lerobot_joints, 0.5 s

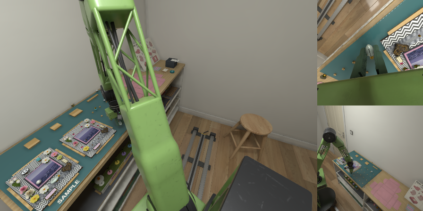R joints 15 25 137 0 17 -9, 560 -138 56, 0 0 -100, 11 99 0, 20. Torso joints 538. Base. Camera -3 131 671, 52 -58 -63, -74 -67 0
{"j1.pos": 15.4, "j2.pos": 25.2, "j3.pos": 137.3, "j4.pos": -0.2, "j5.pos": 17.3, "j6.pos": -8.6, "grip.pos": 19, "t1.pos": 538.1, "forward.pos": 0.0, "left.pos": 0.0, "turn_left.pos": 0.0}

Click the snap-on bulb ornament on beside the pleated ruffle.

{"j1.pos": 6.5, "j2.pos": 24.9, "j3.pos": 137.0, "j4.pos": 0.1, "j5.pos": 18.1, "j6.pos": 37.6, "grip.pos": 13, "t1.pos": 538.1, "forward.pos": -0.1, "left.pos": 0.0, "turn_left.pos": 0.0}
